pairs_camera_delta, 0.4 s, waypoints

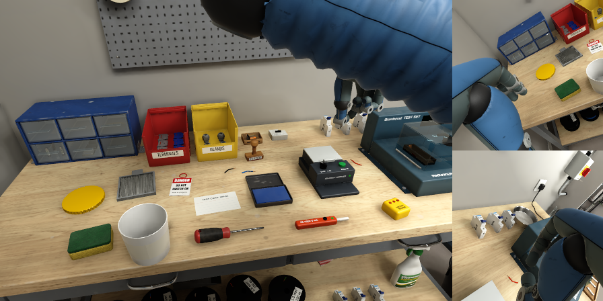R 373 -93 851, 8 81 57, 79 -40 47, 3, tips 30 54 176, 32 96 178, 11 70 119, -18 64 106. L -397 130 369, 3 85 53, 32 50 -81, 154, tips 26 17 196, 37 -167 198, 7 -168 200, -22 -169 194. Camera 1440, -3 -85 -53

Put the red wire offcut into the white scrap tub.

R: position x=+59 y=+66 z=+53 rotation rx=+0.4 ry=+5.9 rz=+2.9 grip=+1 thumb thumb_x=+0 thumb_y=+0 thumb_z=+0 index index_x=+0 index_y=+1 index_z=+1 middle middle_x=+0 middle_y=+0 middle_z=+1 ring ring_x=+0 ring_y=+0 ring_z=+1 | L: position x=+1 y=-1 z=+1 rotation rx=-0.1 ry=+0.0 rz=+0.0
